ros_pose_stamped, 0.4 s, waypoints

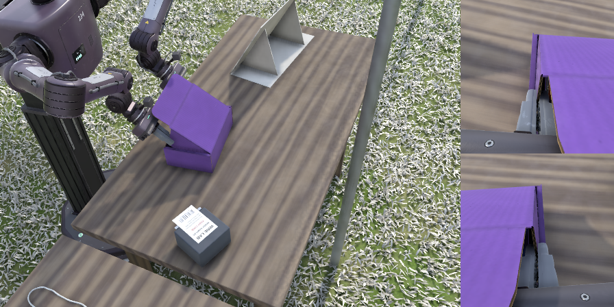R 452 -126 118, 71 1 -70, 3 -100 1, 2. L 453 105 119, 72 0 -69, -2 -100 -2, 2. Base. Camera 988 -1054 1156, -23 64 -73, 96 28 -6
right_pose: {position: {x: 0.4523, y: -0.1260, z: 0.1181}, orientation: {x: 0.922, y: 0.015, z: 0.388, w: 0.002}}
right_gripper: {position: 0.0018}
left_pose: {position: {x: 0.4531, y: 0.1054, z: 0.1195}, orientation: {x: -0.919, y: 0.013, z: -0.394, w: 0.003}}
left_gripper: {position: 0.0018}
base: {forward: 0.0000, left: 0.0000, turn_left: 0.000}

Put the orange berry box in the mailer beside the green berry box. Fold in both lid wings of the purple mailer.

right_pose: {position: {x: 0.4516, y: -0.1256, z: 0.1179}, orientation: {x: 0.922, y: 0.016, z: 0.387, w: 0.000}}
right_gripper: {position: 0.0441}
left_pose: {position: {x: 0.4530, y: 0.1055, z: 0.1187}, orientation: {x: -0.919, y: 0.014, z: -0.393, w: 0.002}}
left_gripper: {position: 0.0443}
